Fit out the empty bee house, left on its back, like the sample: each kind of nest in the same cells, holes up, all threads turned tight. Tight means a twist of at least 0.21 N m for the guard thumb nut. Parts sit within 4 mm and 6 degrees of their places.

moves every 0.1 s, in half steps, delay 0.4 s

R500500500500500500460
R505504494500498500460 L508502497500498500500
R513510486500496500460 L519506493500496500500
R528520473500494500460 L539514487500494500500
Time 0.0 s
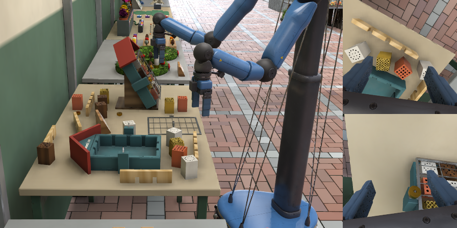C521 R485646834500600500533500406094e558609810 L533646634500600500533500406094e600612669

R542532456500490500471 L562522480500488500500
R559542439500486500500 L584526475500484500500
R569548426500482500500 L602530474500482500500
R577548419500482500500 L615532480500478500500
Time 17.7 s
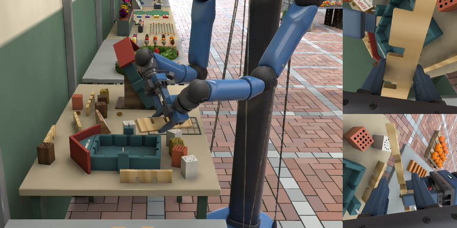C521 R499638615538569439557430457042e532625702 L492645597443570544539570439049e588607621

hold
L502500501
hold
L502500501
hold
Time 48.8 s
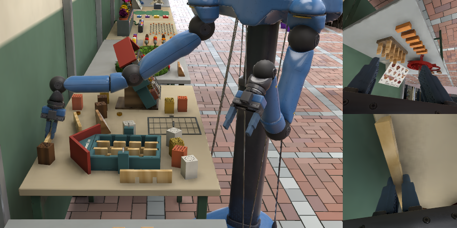C521 R374691659483595473598519506013e462627690 L557633558457571444580500440072e608658625

R500488500e498486499 L500488500e502490501
R500474500e498472499 L502474501e502476501
R500460500e500462500 L502462501e502464501
R502452501e500460500 L502454501e497458497
R502446501e500460500 L502448501e494454493
R502452501e500460500 L500454500e497458497
R500456500e500458500 L500456500e498458499
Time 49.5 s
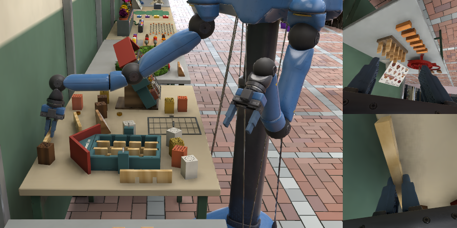C521 R373687659483595473598519506013e462622690 L557629558457571444580500440072e608653625

R500460500e500458500 L500458500e500460500
R500460500e500458500 L500460500e502460501
R502458501e500458500 L500460500e502460501
R502456501e500458500 L502458501e502460501
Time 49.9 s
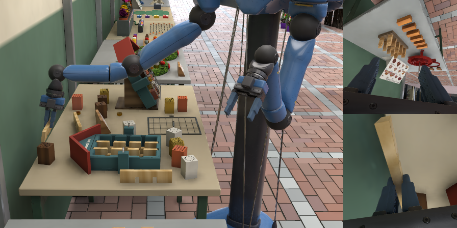C521 R374677659483595473598519506013e462615690 L557619558457571444580500440072e607646624

R499456502e500458500 L502456501e500458500
R500460500e498458499 L500460500e502460501
R500462500e498458499 L500462500e503462503
R500468500e498458499 L500470500e507464510
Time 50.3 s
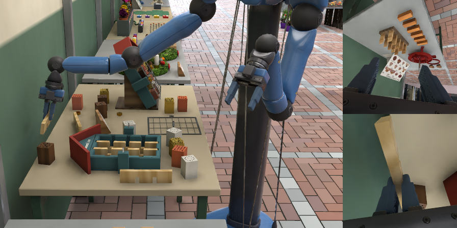C521 R374668659483595473598519506013e462606690 L557610558457571444580500440072e607636624

R500480500e498468499 L502482501e507476510
L502494501
hold
hold
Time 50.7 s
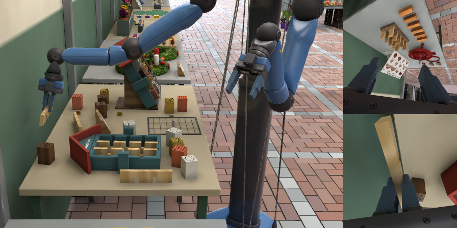C521 R374659659483595473598519506013e462596690 L557601558457571444580500440072e608627624

R500498500
hold
R504498500
R515498496501500498500
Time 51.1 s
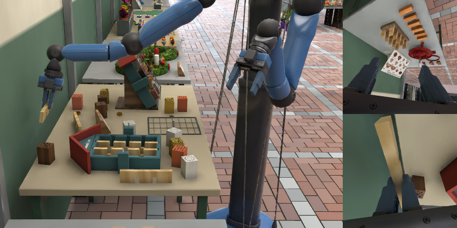C521 R374656659483595473598519506013e462592690 L557599558457571444580500440072e608624626

R532500488
R554502479500502496500
R574504468501502494500
R594504460501502494500
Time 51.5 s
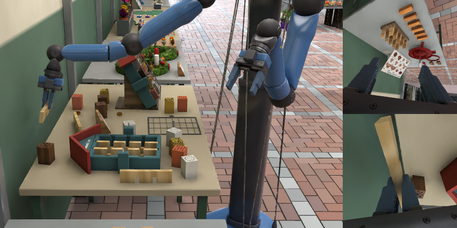C521 R374656659483595473598519506013e462593690 L557599558457571444580500440072e608624625

R606504456500502491500
R611504455499502488500
R610506454501502489500
R610506454500500491500
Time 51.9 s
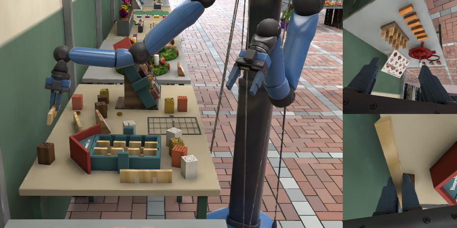C521 R387657653486596474599516505013e475608688 L557599558457571444580500440072e608624625

R610506454500500491500
R610506454501502489500
R603512457501502489500
R590526462500502491500
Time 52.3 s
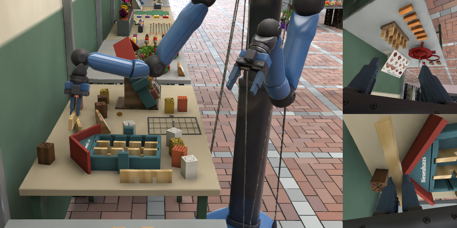C521 R409658644491596475599510503013e488616687 L557599558457571444580500440072e608624625

R569538470
R543548483497500497500
R522550490499500497500
R509538495
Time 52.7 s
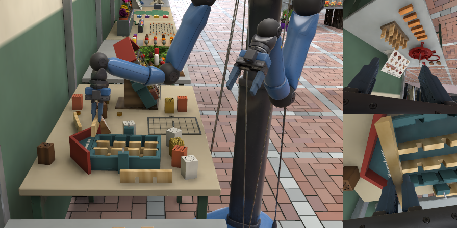C521 R435661633498597475600503502013e505625687 L557599557457571444580500440072e608624625

R503524499
hold
hold
hold
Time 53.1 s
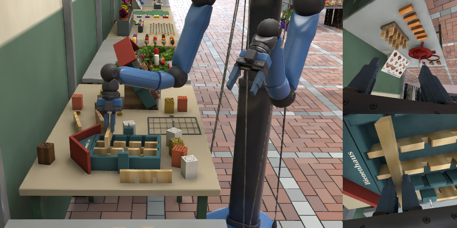C521 R444671630500597475600500501013e510627688 L557599558457571444580500440072e608624625

hold
hold
R499506502
R499512502
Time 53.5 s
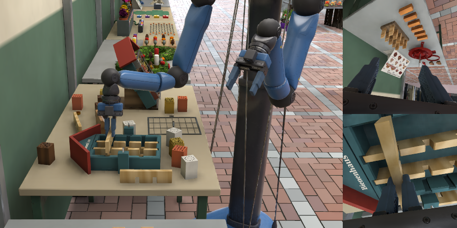C521 R444673629500597475600500501013e510627688 L557599558457571444580500440072e608624625

R500514500
R500516500
R502526501
R500536500
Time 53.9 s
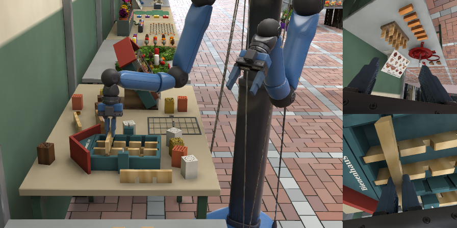C521 R444675630500597475600500501013e510627688 L557599558457571444580500440072e608624625

R500542500
R500540500
R502530501
R502518501
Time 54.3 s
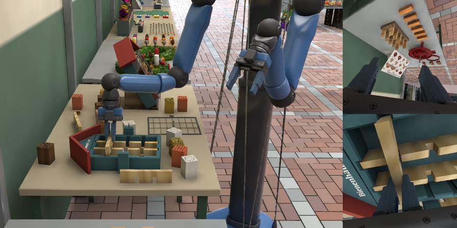C521 R444681630500597475600500501013e511627688 L557599558457571444580500440072e608624625

R500508500
hold
hold
R500500500500500500517
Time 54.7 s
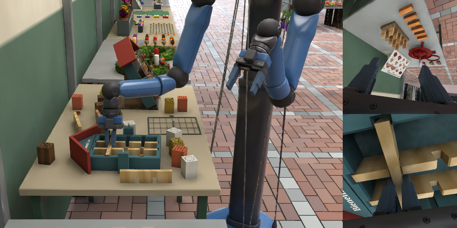C521 R444687630500597475600500501013e511627688 L557599558457571444580500440072e608624625

hold
hold
hold
hold
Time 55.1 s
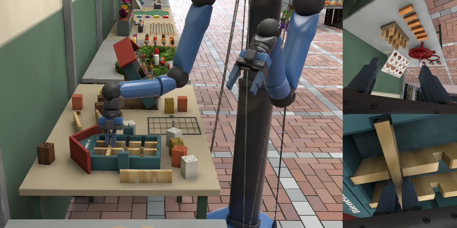C521 R444688630500597475600500501013e511627688 L557599558457571444580500440072e608624625

hold
R500492500
R502482501
R502466501
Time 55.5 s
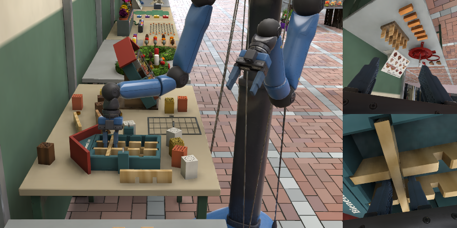C521 R444688630500597474600500501030e511627688 L557599558457571444580500440072e608624625

R500446500500498500500
R506434492500492500512
R516428481501480498500
R530438463501464498500
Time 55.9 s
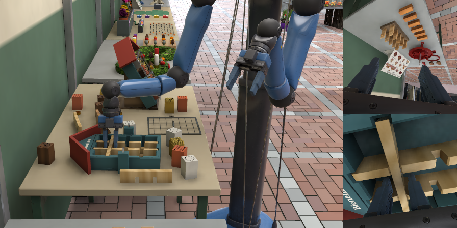C521 R444685630500597475600500501030e511627688 L557599558457571444580500440072e608624625

R544460443498446499500
R557482429498432499500 L500500500
R566492420500420500500
R570498416500414500500
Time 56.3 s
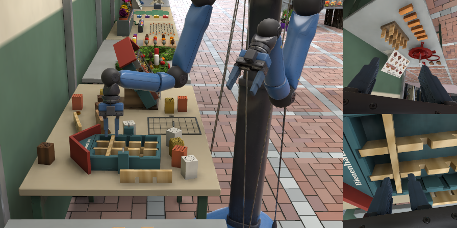C521 R448669625504597475599500517030e509626686 L557599558457571444580500440072e608624625

R570498416500414500500
R569498417498416499500
R566500418498418499500
R559510430500428500500
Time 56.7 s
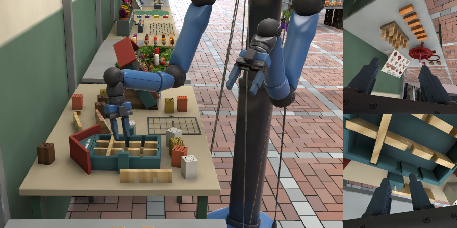C521 R460667610516597480578500563041e507623679 L557599558457571444580500440072e608624625

R546526444500442500500
R531540461498460499500
R516548479498476499500
R506546492498488499500
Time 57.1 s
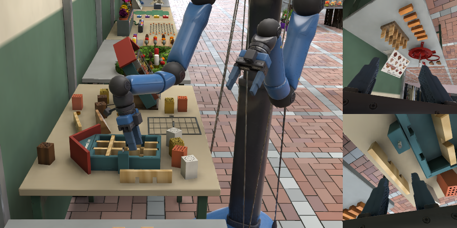C521 R476668590525597496518500598042e505614659 L557599558457571444580500440072e608624625

R501534498
R502520501
hold
R500500500
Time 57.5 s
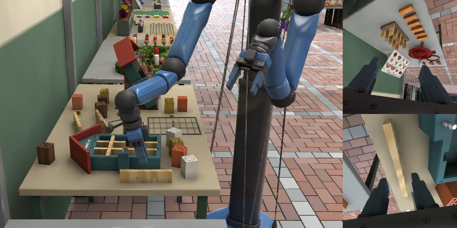C521 R481677584527596501496500600042e505609653 L557599557457571444580500440072e608624625

hold
hold
R502506501499500502484
R504516500
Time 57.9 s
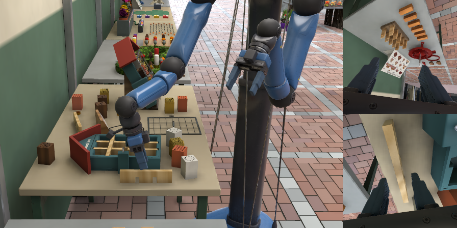C521 R481681584527596501496500600042e505608652 L557599558457571444580500440072e608624625

R508530502502500501500
R509538500
R509532500
R506520501
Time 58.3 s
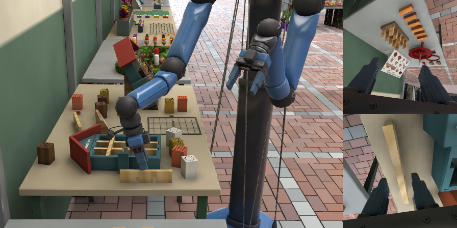C521 R481682584526597500496501600042e505609652 L557599558457571444580500440072e608624625

R504510502
R502504501499500502474
R500502500
R500502500500500500500
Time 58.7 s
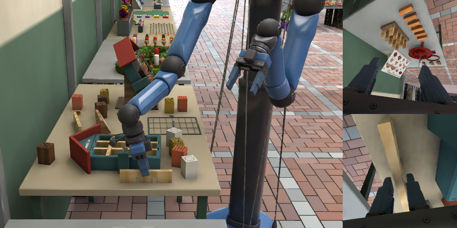C521 R483689584526597501496500600026e505607650 L557599557457571444580500440072e608624625

hold
hold
R500492500
R500476500
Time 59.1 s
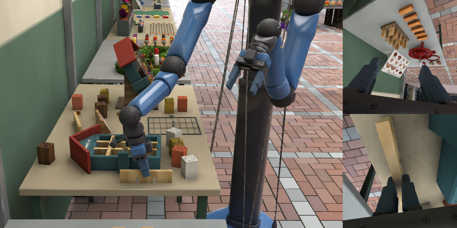C521 R483690584525597501496500600013e505607650 L557598558457571444580500440072e608624625

R502448501
R501424503
R501406507500506500500
R500398513501514498500
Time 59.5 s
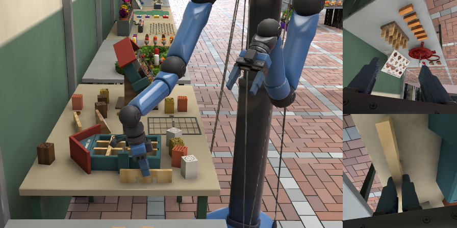C521 R483688584525597501496500600013e505608651 L557599557457571444580500440072e608624625

R497416530501530498500
R493442549501550498500
R490470570501570498500
R487490585501584498500
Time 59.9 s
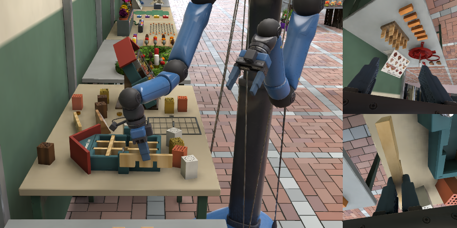C521 R483668586525597499501500600013e508613656 L557599558457571444580500440072e608624625

R487500591500590500500
R487500591500590500500
R485500590500590500500
R484502587500588500500
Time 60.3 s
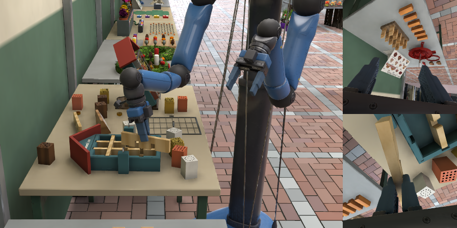C521 R481660600522597487550500587013e512622671 L557599557457571444580500439072e608624625

R484516577501576498500
R488530560501560498500
R492544541502540501500
R496550522502522501500
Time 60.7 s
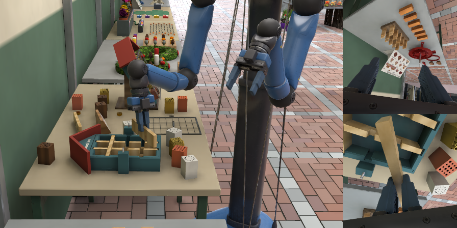C521 R478660620508597475594501535013e523630691 L557599558457571444580500439072e608624625

R498542510
R499528502500502500500
R500514500
R502504501
